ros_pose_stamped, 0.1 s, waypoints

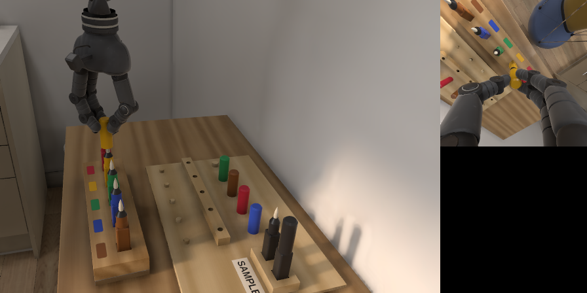R 579 45 190, -3 3 -100, -87 49 4, 9, tips 0 -16 175, 15 13 176, -15 17 178. Camera 719 -651 517, 11 87 -47, 99 -9 6
pose: {position: {x: 0.5788, y: 0.0450, z: 0.1897}, orientation: {x: 0.504, y: -0.863, z: -0.022, w: 0.005}}
gripper: {position: 0.0090}
thumb: {thumb_x: 0.0000, thumb_y: -0.0164, thumb_z: 0.1752}
index: {index_x: 0.0152, index_y: 0.0129, index_z: 0.1762}
middle: {middle_x: -0.0152, middle_y: 0.0171, middle_z: 0.1778}

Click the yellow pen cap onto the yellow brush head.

pose: {position: {x: 0.5793, y: 0.0453, z: 0.1538}, orientation: {x: 0.500, y: -0.866, z: -0.001, w: 0.003}}
gripper: {position: 0.0000}
thumb: {thumb_x: 0.0000, thumb_y: 0.0021, thumb_z: 0.1666}
index: {index_x: 0.0152, index_y: 0.0028, index_z: 0.1721}
middle: {middle_x: -0.0152, middle_y: -0.0018, middle_z: 0.1698}
